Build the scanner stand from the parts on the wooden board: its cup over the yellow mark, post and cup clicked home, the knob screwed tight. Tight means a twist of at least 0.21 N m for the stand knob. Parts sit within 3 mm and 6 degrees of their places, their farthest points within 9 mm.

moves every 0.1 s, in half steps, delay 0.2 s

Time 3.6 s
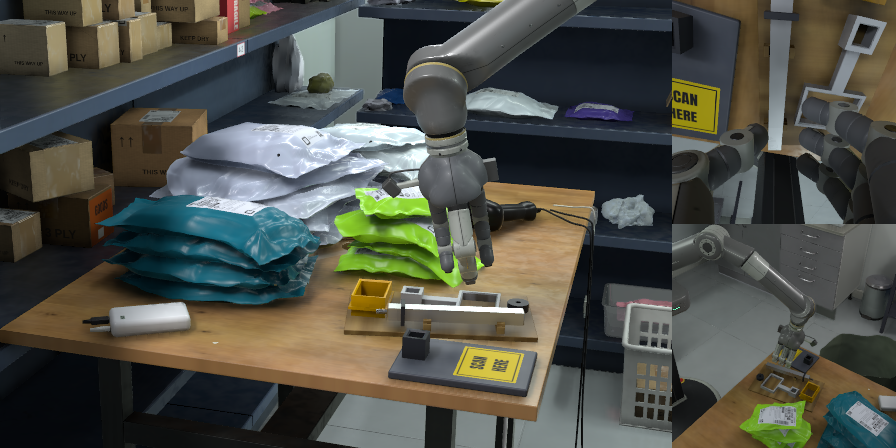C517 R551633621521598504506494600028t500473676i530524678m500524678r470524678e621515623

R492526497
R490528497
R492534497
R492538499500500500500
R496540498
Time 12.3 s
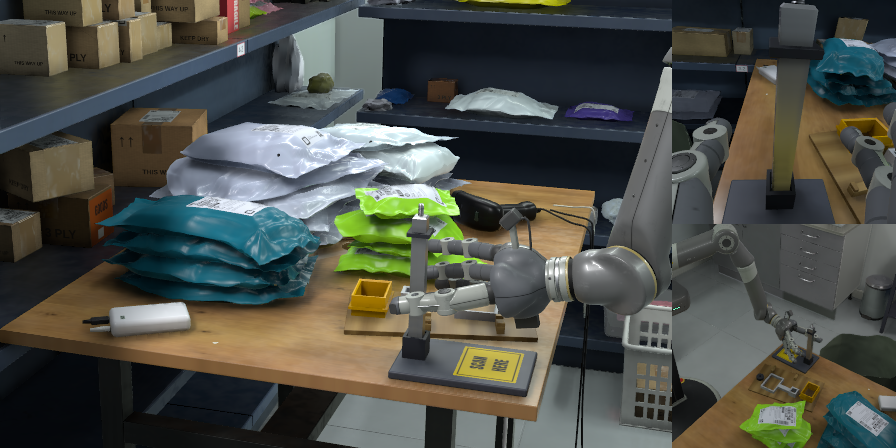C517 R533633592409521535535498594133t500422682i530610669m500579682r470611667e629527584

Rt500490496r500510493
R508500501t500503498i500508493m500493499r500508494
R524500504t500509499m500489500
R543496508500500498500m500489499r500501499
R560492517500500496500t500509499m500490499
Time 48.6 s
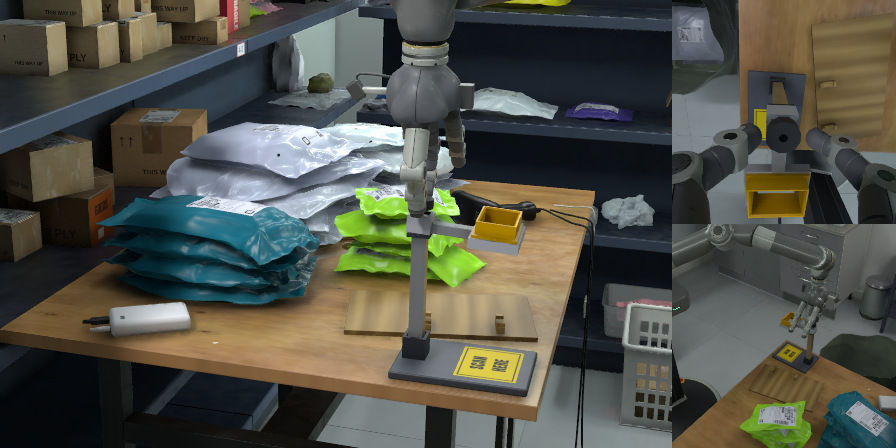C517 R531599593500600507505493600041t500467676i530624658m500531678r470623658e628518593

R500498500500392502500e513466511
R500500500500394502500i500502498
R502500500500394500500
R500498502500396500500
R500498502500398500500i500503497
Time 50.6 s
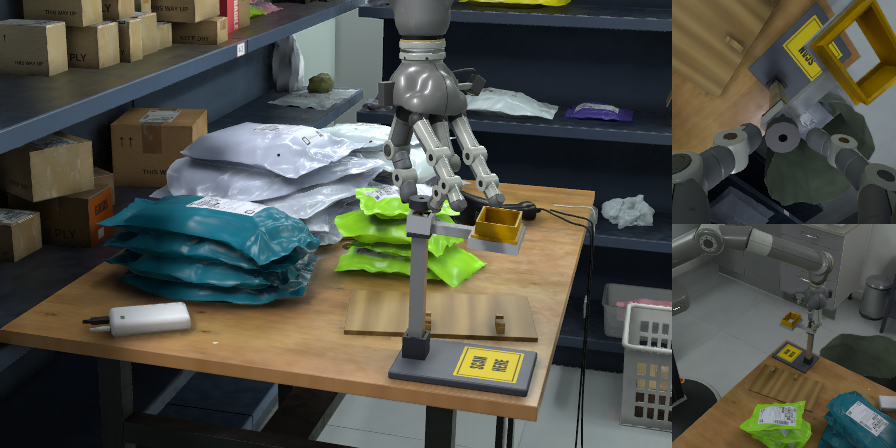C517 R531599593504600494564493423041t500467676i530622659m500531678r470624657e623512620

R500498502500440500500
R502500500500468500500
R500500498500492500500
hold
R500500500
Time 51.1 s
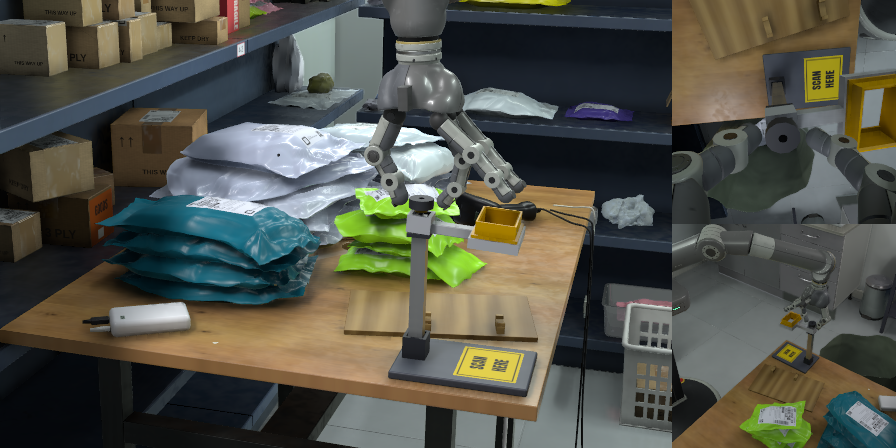C517 R531599593506600497591494459041t500467676i530622659m500531678r470624657e621515623

Rt500506500i500503498m500494500
Rt500510500
Rt500505500m500494500
Rt500505500m500494500
R502500500500502500500t500502499m500497499
Rt500512496i500496503m500483494r500498503
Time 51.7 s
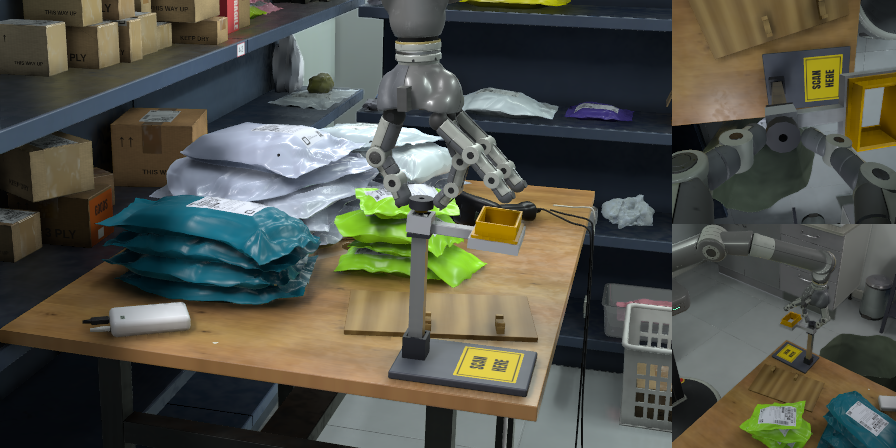C517 R531599593506600497591493459030t500472676i530624657m500525678r470624657e621515623

R500500500500508500500t500522491i500493506m500469485r500495504
R500498500500532500500t500528488i500493506m500461480r500493506
R502498500500558500500i500492506m500462481r500492506
R502498500500578500500t500528488i500492506m500460480r500492506e512482481
R502498500500590500500i500492506r500492506
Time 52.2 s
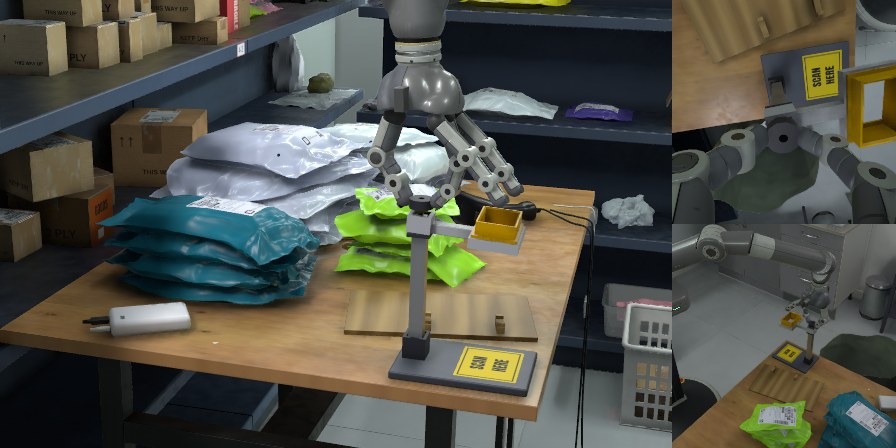C517 R531599593505600496582494443025t500475675i530618662m500522677r470619661e621514623

R502496500500594500500i500492505m500461480r500492505
R502498500498596500500i500492505r500492505
R502498500500594500500i500492505r500492505
R502496500500594500500i500492505m500462481r500492505e516480477
R502498498500596500500i500492504r500492505
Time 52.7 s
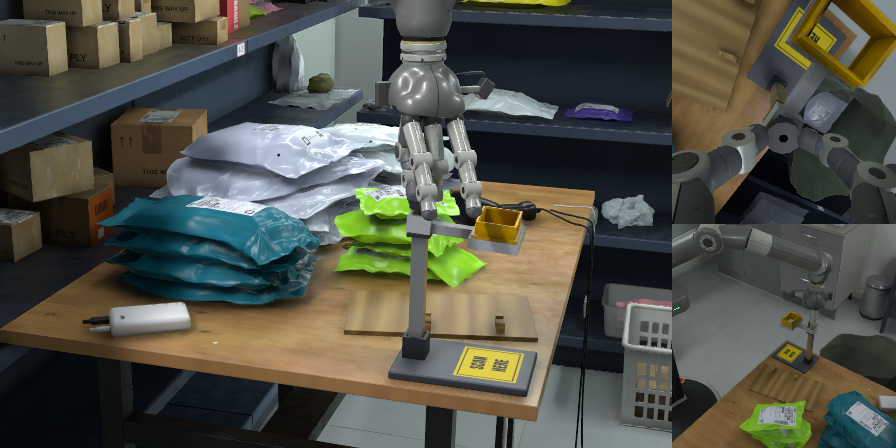C517 R531599593501600493509493401024t500475675i530606670m500522677r470607669e625509618

R502498498500596500500r500492504
R502498498500594500500
R502498498500596500500t500527489i500496501r500496502
R502498498500598500500
R502498498500600500500
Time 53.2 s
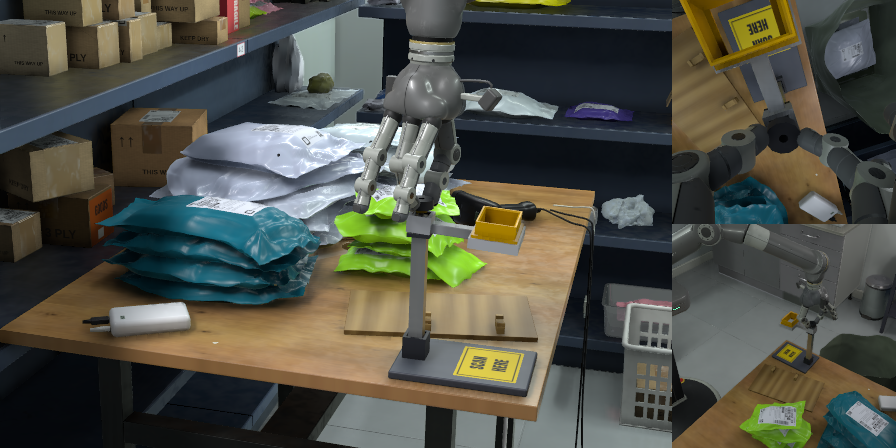C517 R531599593495600496426494433024t500475675i530597675m500522677r470597675e629506611

R500498498500600500500
R500498498500600500500
R500498498502602500500e507518459
R500498498502604500500
R500498498500604500500
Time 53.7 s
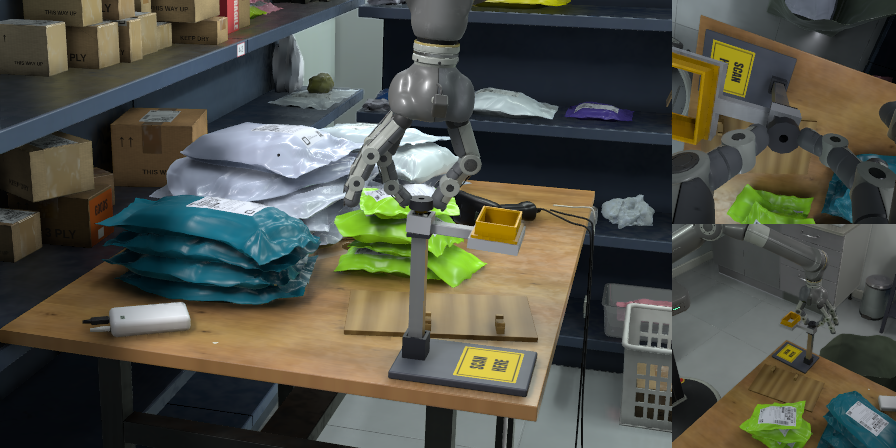C517 R531599593494600501403494523024t500475675i530594676m500522677r470595676e631508602

R500498498500604500500
R500498500500606500500
R500498500502608500500
R500498500500610500500
R498498500500610500500
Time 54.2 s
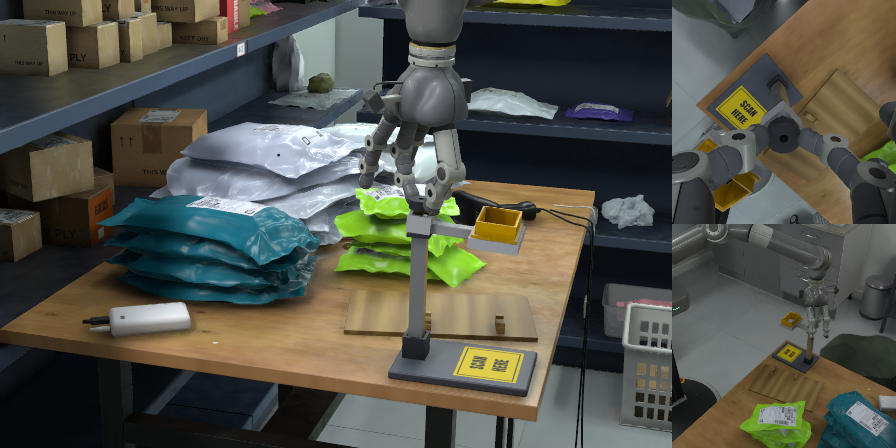C517 R531599593498600506469494595024t500475675i530594676m500523677r470595676e629515595

R500498500500610500500
R500498500500608500500
R500498502500608500500
R500498502500608500500t500526489m500463482r500499500e491528493
R500498502500610500500
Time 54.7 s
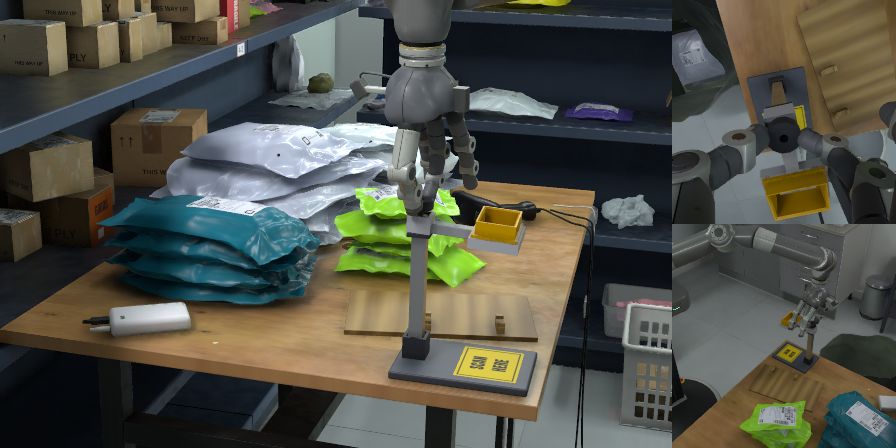C517 R531599593505600504567494574024t500475675i530594676m500523677r470595676e626523594

R502498500500608500500
R502498502500604500500
R502498502500592500500
R502498500500574500500e501514486
R502498500500550500500
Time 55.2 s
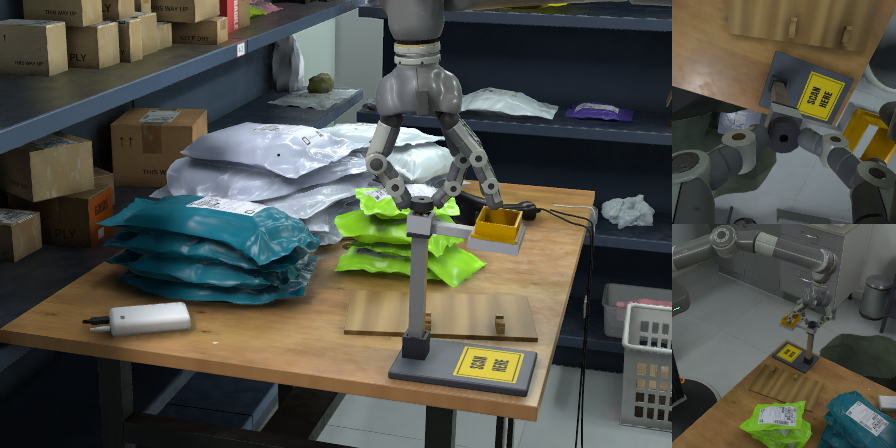C517 R531599593506600498598494481024t500475675i530594676m500523677r470594676e625528591

R502498500500522500500
hold
hold
Rt500515495m500478492
Rt500501500m500498500
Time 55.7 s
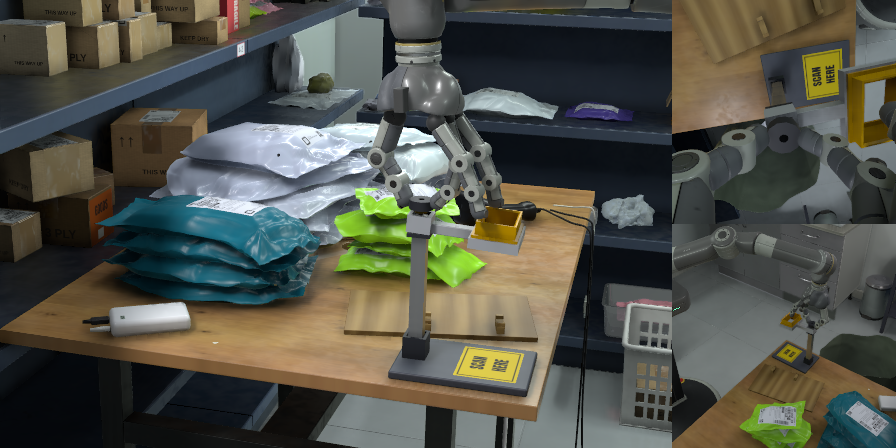C517 R531599593506600496588493452024t500475675i530594676m500523677r470594676e626529589

Rt500499500m500501500
R502498500500496500500t500498500m500502500
R500500500500472500500t500497499m500503499
R500500500500444500500t500495500i500507497m500506500r500507497
R500500500500420500500t500494500i500515492r500517491
R500498502502402500500i500522488r500520488
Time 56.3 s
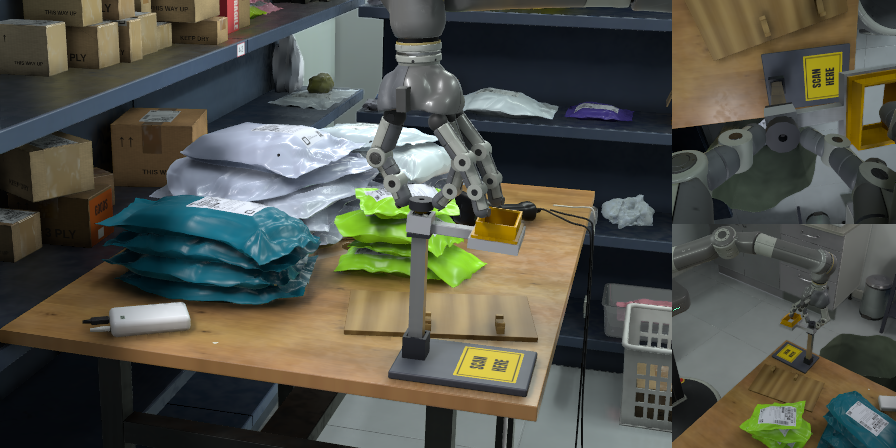C517 R531599593506600497594493466031t500471676i530594676m500526678r470594676e625529591

R500498502500394500500t500498500i500517489m500502500r500519487
R502500500500392500500i500513491r500515489
R500500500500394500500i500510492r500510492
R500498498500392500500r500506495
R500498502500392500500i500505496r500503497e512478495
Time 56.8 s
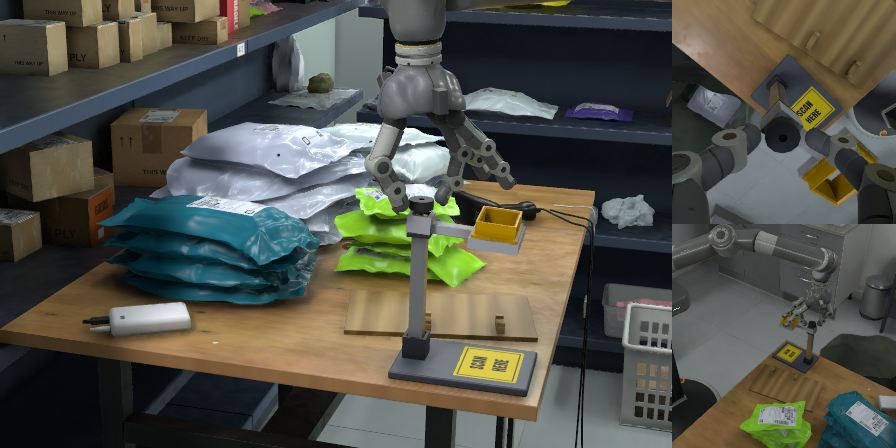C517 R531599593505600504581493558041t500466676i530617662m500530678r470620661e626524593

R502498502500394500500
R502500500500394500500
R500500500500394500500i500501499
R500498502500394500500r500501500
R502498500500394502500
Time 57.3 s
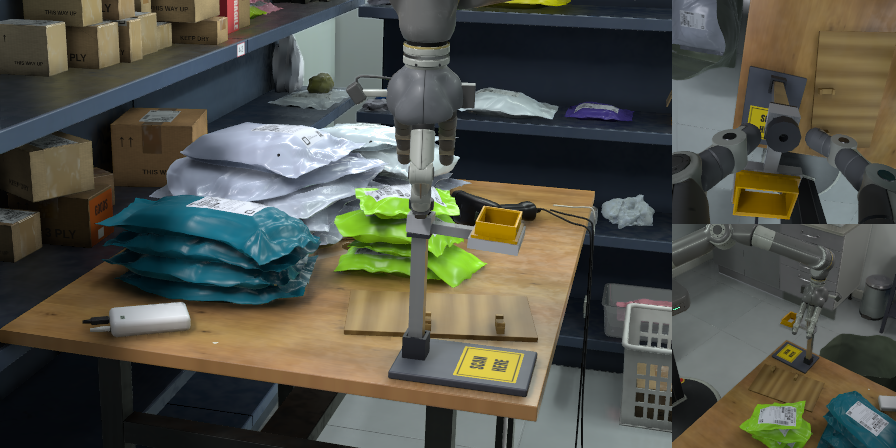C517 R531599593500600507491493599041t500466676i530624657m500531678r470624657e629517594

R502498500500394502500
R500498500500394500500
R500500502500394500500
R500500502500398500500
R502498500500398500500
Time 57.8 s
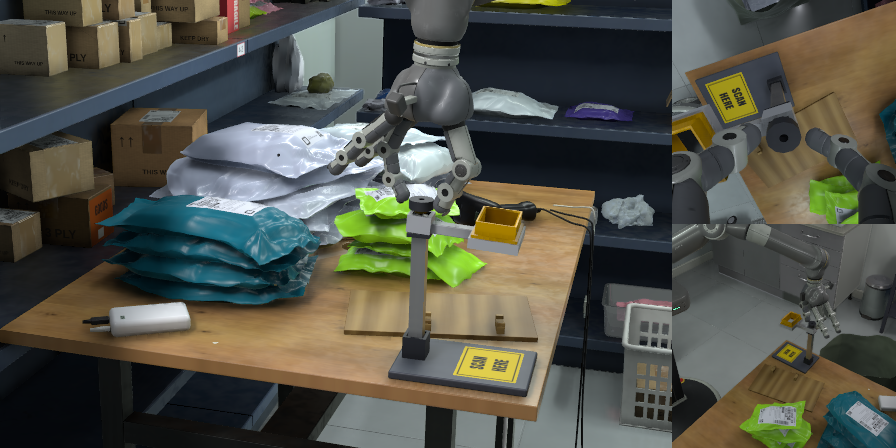C517 R531599593494600503410493543041t500466676i530625657m500531678r470625657e631508601

R500498500500398500500
R500500502500400498500e490498529
R500500502500402498500
R500500500500402500500
R500500502500404500500
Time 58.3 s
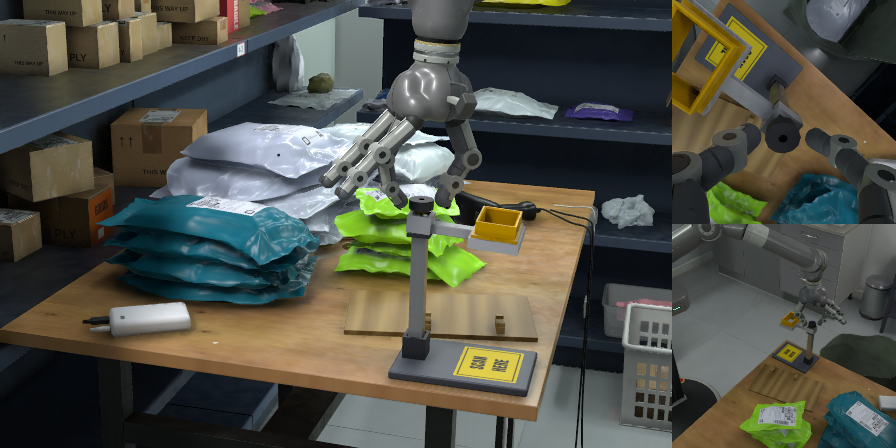C517 R531599593494600497414493449041t500466676i530625657m500531678r470625657e629505610

R500500502498404500500
R498500500498404500500
R500500500500402500500
R500500500500402500500
R500500500500404500500
